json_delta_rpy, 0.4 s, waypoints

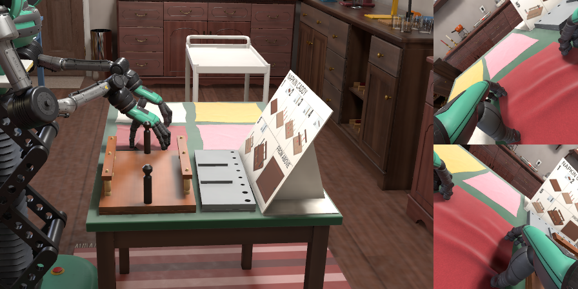R 397 40 774, 3 4 -100, 100 -7 2, 86, tips 15 -5 124, 21 92 126, 4 99 125, -12 93 122, -27 93 108. L 411 240 774, 2 -4 -100, -100 6 -2, 83, tips 15 3 124, 21 -91 126, 4 -98 125, -13 -93 122, -27 -90 109. Base. Camera 385 -1682 1406, 12 93 -34, 99 -12 3

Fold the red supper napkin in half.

{"right": {"position": {"x": -0.3, "y": 0.2, "z": -3.1}, "rotation": {"roll": -0.1, "pitch": 0.4, "yaw": -0.1}, "grip": 0.22, "thumb": {"thumb_x": 1.9, "thumb_y": 45.6, "thumb_z": -3.8}, "index": {"index_x": 0.0, "index_y": -25.1, "index_z": -1.8}, "middle": {"middle_x": -0.1, "middle_y": -14.2, "middle_z": 0.2}, "ring": {"ring_x": 0.0, "ring_y": -6.2, "ring_z": 0.0}, "little": {"little_x": 0.0, "little_y": -3.8, "little_z": 1.6}}, "left": {"position": {"x": -0.9, "y": 0.1, "z": -3.7}, "rotation": {"roll": 0.1, "pitch": 0.3, "yaw": 0.1}, "grip": 0.68, "thumb": {"thumb_x": -0.1, "thumb_y": -6.4, "thumb_z": 0.2}, "index": {"index_x": 0.0, "index_y": 0.9, "index_z": 0.0}, "middle": {"middle_x": 0.0, "middle_y": 5.2, "middle_z": 0.6}, "ring": {"ring_x": 0.0, "ring_y": 2.3, "ring_z": 0.0}, "little": {"little_x": -0.7, "little_y": -2.8, "little_z": -1.1}}, "base": {"forward": -0.1, "left": -0.1, "turn_left": 0.0}}
